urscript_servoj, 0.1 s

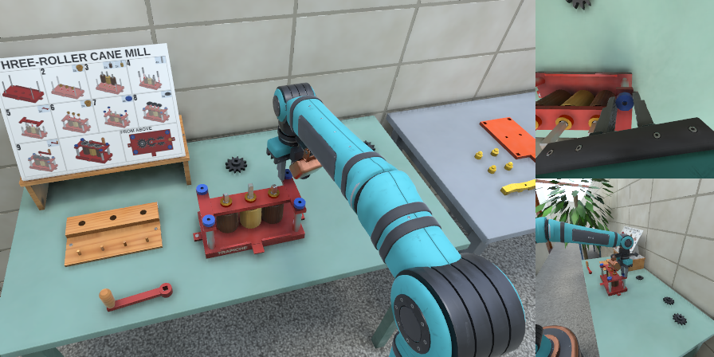R joints 23 3 99 0 78 168, 634 -243 138, 0 0 -100, -19 -98 0, 28. Camera 127 289 869, 51 -47 -72, -65 -76 4
servoj([0.4012, 0.0489, 1.7273, 0.0011, 1.3647, 2.9308])
rq_move(190)

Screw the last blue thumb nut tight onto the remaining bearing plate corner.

servoj([0.4007, 0.0496, 1.7272, 0.0010, 1.3655, 2.7132])
rq_move(155)
